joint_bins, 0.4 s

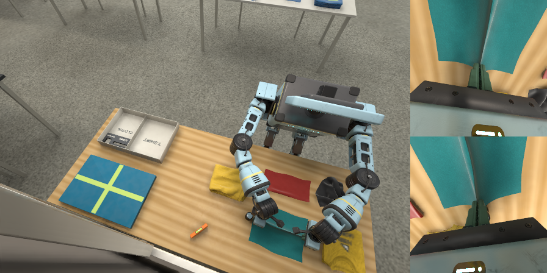R joints 128 14 -98 54 98 -87 -46, 664 -125 46, 0 2 -100, 100 -7 0, 2. L joints 124 5 -90 40 90 -92 -60, 680 104 47, -1 1 -100, -100 8 1, 2. Torso joints 311. Base. Camera 937 -291 1136, -51 -19 -84, -32 95 -2

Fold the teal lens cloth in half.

138 124 135 121 129 114 123 4 138 132 134 134 129 116 135 3 128 128 128 128
